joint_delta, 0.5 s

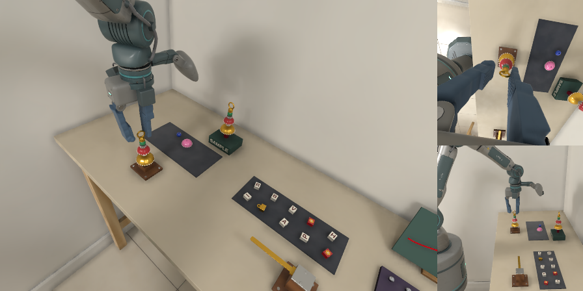R joints -19 21 109 0 50 127, 501 166 134, 1 1 -100, 95 -31 0, 30. Torso joints 81. Camera 192 -191 503, 67 32 -66, 51 -86 10

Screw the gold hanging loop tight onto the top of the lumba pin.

R502423486504589497518
